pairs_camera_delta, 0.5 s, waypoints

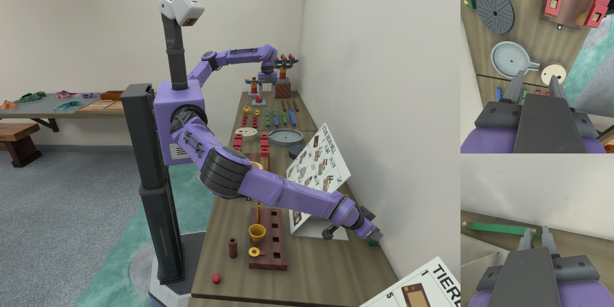R 439 241 742, 75 46 48, 27 45 -85, 22. L 195 -306 1289, 4 88 48, -100 0 9, 54. Base. Camera 1434, -4 -88 -47

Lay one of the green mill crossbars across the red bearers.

R: position x=+16 y=+13 z=+25 rotation rx=+0.0 ry=-0.2 rz=+0.3 | L: position x=+0 y=-1 z=+1 rotation rx=-0.8 ry=+0.1 rz=-0.2 | base forward=+0 left=+0 turn_left=+0.0
